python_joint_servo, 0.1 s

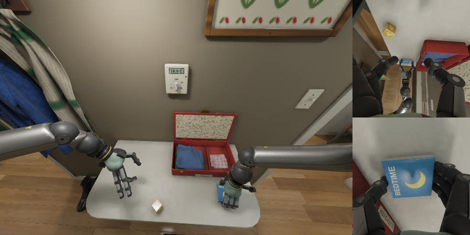R joints 87 50 -124 120 -59 -18 -17, 372 -248 18, -2 0 -100, -99 13 2, 80, tips 0 -51 145, 23 46 146, 0 46 146, -23 46 146. L joints 110 76 -124 129 -48 16 -36, 391 203 193, 0 -57 -82, 100 0 0, 49, tips 0 34 145, 23 -103 129, 0 -32 147, -23 -102 129. Torso joints 788. Base. Camera 139 5 725, 77 4 -64, 5 -100 0
right.servo_j([1.520, 0.870, -2.156, 2.098, -1.036, -0.315, -0.292])
right.gripper.move(0.080)
right.move_thumb(0.000, -0.051, 0.145)
right.move_index(0.023, 0.046, 0.146)
right.move_middle(0.000, 0.046, 0.146)
right.move_ring(-0.023, 0.046, 0.146)
left.servo_j([1.927, 1.318, -2.166, 2.255, -0.835, 0.283, -0.627])
left.gripper.move(0.049)
left.move_thumb(0.000, 0.034, 0.145)
left.move_index(0.023, -0.103, 0.129)
left.move_middle(0.000, -0.032, 0.147)
left.move_ring(-0.023, -0.102, 0.129)
torso.move(0.788)
base.move(0.000, 0.000, 0.000)

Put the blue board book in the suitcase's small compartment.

right.servo_j([1.537, 0.880, -2.148, 2.113, -1.052, -0.300, -0.288])
right.gripper.move(0.065)
right.move_thumb(0.000, -0.033, 0.144)
right.move_index(0.023, 0.036, 0.146)
right.move_middle(0.000, 0.036, 0.146)
right.move_ring(-0.023, 0.034, 0.145)
left.move_middle(0.000, -0.033, 0.147)
left.move_ring(-0.023, -0.103, 0.129)
